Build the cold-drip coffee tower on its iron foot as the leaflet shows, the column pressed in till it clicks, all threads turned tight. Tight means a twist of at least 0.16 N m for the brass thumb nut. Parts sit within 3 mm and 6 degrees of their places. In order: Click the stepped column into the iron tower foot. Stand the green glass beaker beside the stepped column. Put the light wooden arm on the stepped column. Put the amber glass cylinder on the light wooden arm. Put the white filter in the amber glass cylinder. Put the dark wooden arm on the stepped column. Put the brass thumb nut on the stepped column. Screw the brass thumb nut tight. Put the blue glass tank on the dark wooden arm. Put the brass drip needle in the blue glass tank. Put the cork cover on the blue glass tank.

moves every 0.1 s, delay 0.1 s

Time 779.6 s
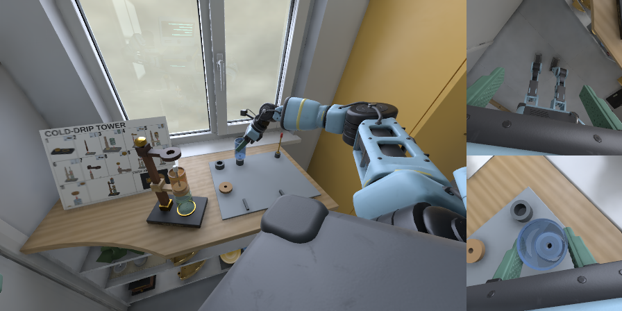C536 R505598408444582512522501598055e586543344 L436544250500600499567501575110e389525200 E452536

R492463488500497500500
R483461476500495500500
R477460467500494500500
R473460463500494500500
R472462462500494500500e494486501
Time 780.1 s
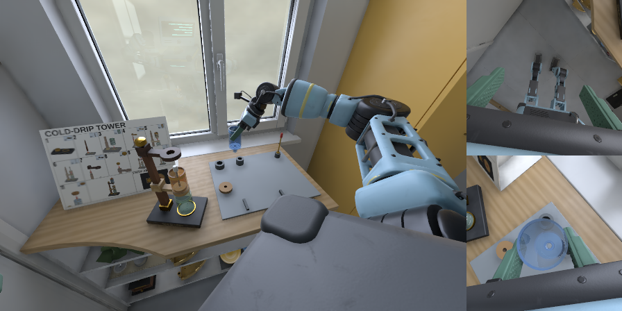C536 R496579395444582508514500599055e587540343 L436544250500600499567501575110e389525200 E452536

R472463462499494500500e492486502
R473462462499494500500e490489503
R472463461500494500500
R472462461500494500500
R473462462500494500500
